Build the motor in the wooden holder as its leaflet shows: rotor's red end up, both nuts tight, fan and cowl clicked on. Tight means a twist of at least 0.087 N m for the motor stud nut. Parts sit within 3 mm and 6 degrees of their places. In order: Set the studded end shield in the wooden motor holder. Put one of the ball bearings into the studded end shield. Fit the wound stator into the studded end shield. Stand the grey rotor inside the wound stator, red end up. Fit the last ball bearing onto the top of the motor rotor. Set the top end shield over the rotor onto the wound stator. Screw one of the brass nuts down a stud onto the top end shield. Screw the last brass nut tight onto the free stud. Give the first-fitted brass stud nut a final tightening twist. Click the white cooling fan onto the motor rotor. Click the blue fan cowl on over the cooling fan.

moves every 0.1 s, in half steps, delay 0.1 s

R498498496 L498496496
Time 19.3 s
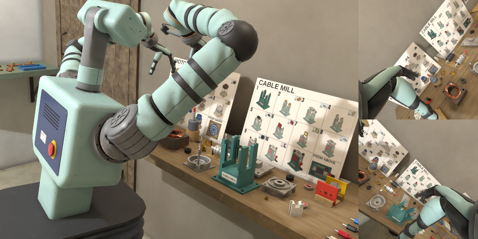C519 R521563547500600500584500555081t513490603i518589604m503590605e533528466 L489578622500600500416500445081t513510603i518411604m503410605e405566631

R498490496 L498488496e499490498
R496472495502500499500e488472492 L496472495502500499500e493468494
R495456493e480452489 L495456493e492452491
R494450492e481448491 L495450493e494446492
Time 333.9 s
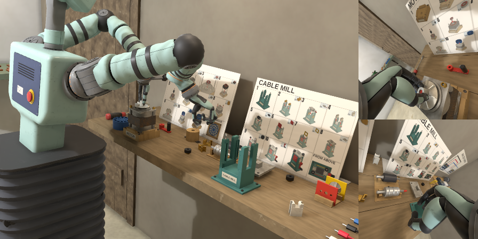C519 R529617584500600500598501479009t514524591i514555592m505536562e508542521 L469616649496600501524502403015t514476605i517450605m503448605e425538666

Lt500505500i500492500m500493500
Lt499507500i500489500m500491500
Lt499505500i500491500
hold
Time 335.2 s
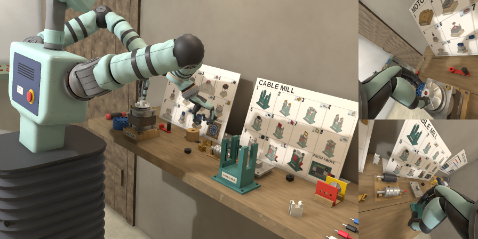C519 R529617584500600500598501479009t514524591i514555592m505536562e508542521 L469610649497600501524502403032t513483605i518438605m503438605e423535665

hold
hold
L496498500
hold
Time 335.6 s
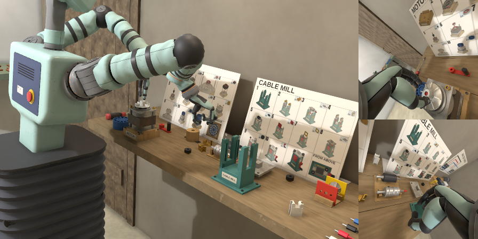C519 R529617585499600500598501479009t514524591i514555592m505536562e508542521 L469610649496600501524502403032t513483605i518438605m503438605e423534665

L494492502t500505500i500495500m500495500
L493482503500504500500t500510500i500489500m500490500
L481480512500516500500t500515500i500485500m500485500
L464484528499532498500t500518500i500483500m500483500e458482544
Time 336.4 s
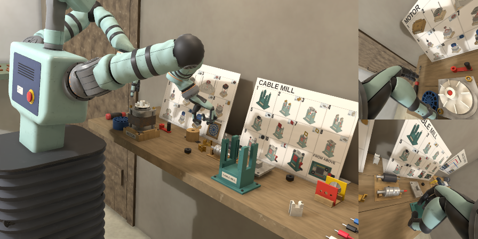C519 R529617585499600500598501479009t514524591i514555592m505536562e508542521 L457611660499600502483501402081t513509604i518414605m503412605e410530679

L446566542497550499500
L454576535497544499500
L463578526499534498500
L475574517499520498500
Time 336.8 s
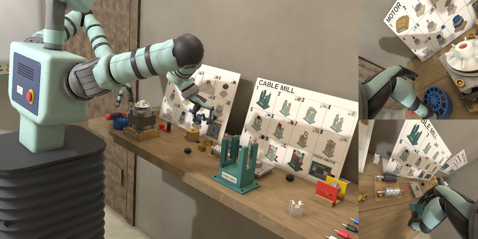C519 R529617585499600500598501479009t514524591i514555592m505536562e508542521 L447627669500600501448500415081t513510603i518410604m503411605e396537693

L486560508498510501500
L493540503500504500500
L496520500
hold
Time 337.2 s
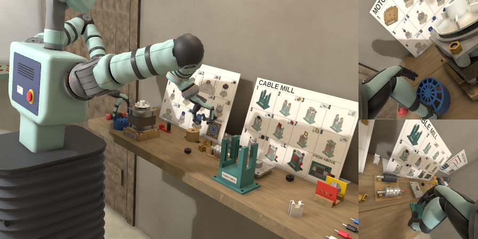C519 R529617585500600500598501479009t514524591i514555592m505536562e508542521 L444639671500600500442500419081t513510603i518411604m503411605e396546697

hold
hold
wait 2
L500498500
hold
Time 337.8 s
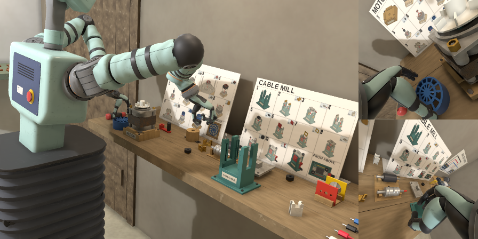C519 R529617585500600500598500479009t514524591i514555592m505536562e508542521 L444639671500600500442500419081t513510603i518411604m503411605e397547697

L500498500
hold
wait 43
L496504502
L496508502
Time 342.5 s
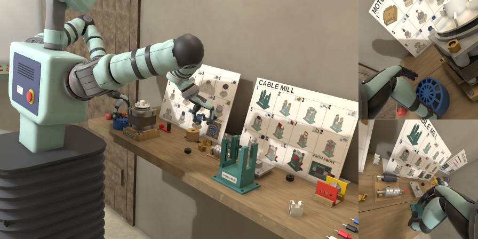C519 R529617585500600500598500479009t514524591i514555592m505536562e508542521 L445639671500600500442500419081t513510603i518411604m503411605e397547697

L497510499
L497510499
L496514500
L497520499
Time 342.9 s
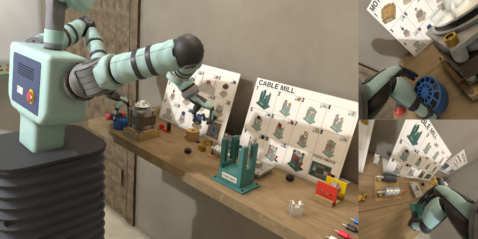C519 R529617585500600500598500479009t514524591i514555592m505536562e508542521 L444642671500600500442500419081t513510603i518411604m503411605e398549697

L497516499
L498510501
hold
hold
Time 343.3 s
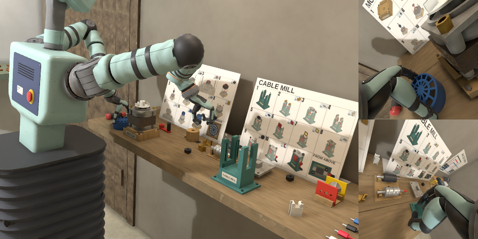C519 R529617585500600500598501479009t514524591i514555592m505536562e508542521 L444646671500600500442500419081t513510603i518411604m503411605e399552697

hold
hold
L497498499
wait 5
Lt500492501i500503501m500505500
Lt500491501i500505501m500506500
Lt500492501m500506500
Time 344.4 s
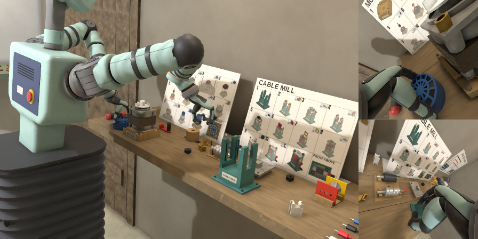C519 R529617585500600500598500479009t514524591i514555592m505536562e508542521 L444646671500600500442500419081t513507604i518412605m503413605e400552697

Lt500499501i500501501m500506501
Lt500493502i500505502m500503501
Lt500484502i500509503m501504501
Lt501476501i500514503m501506500
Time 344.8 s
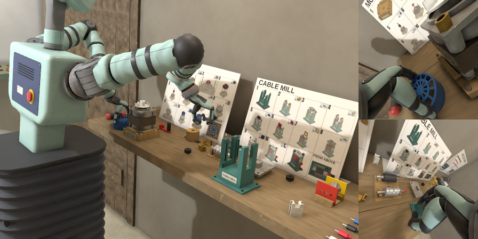C519 R529617585500600500598500479009t514524591i514555592m505536562e508542521 L444646671500600500442500419079t513506604i518413605m503416605e400552697

Li499514503
Lm500507500
hold
L498494501
L497484499
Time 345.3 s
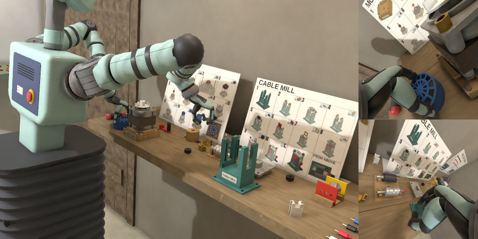C519 R529617585500600500598501479009t514524591i514555592m505536562e508542521 L444646671500600500442500419077t513504604i518413605m503416605e400552697

L497466499
L499438498
L501414497500498500500
L506398493500494500500
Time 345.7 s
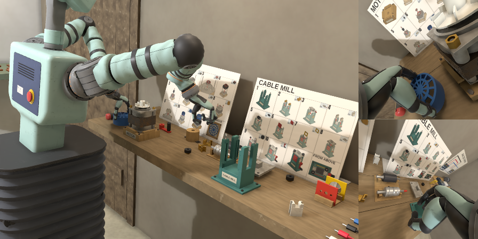C519 R529617585499600500598501479009t514524591i514555592m505536562e508542521 L445638671500600500442500419077t513504604i518413605m503416605e397546697

L512392486501492502500
L521394478501486502500
L530400472500480500500
L543410462500474500500
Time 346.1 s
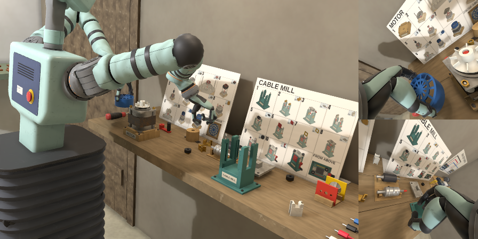C519 R529617585500600500598500479009t514524591i514555592m505536562e508542521 L447616668500600500448500415077t513504604i518413605m503416605e391531692

L552426454500468500500
L558452447500464500500
L557476445500464500500
L554502449500466500500
